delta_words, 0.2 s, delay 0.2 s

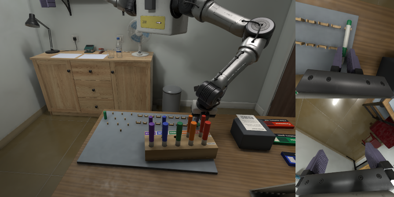R -532 -26 1027, 0 100 0, 71 0 -71, 94. L 235 436 632, 4 92 39, 100 0 -9, 15. Camera 1279, 0 47 88, 100 0 0

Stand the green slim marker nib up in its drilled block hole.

R right 0 L down 19 near 1
